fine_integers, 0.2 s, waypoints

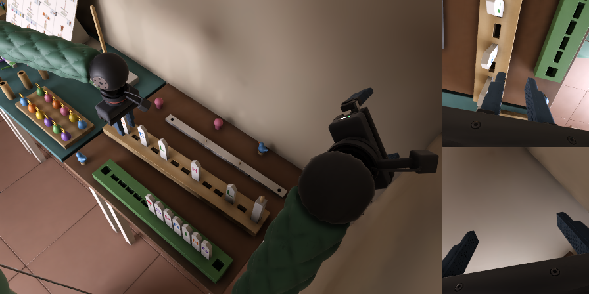R 705 -355 499, 95 -1 -32, -21 -77 -61, 110. L 573 203 162, 0 -1 -100, -100 -3 0, 28. Camera 257 -351 919, 47 33 -82, 63 -78 5
70496,-35453,49915,-21334,7844,-15453,11000,57302,20305,16228,22576,-21813,86,2821

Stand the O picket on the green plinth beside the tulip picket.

70487,-35485,49916,-21330,7851,-15447,11000,61361,27941,14833,22809,-21592,68,2821
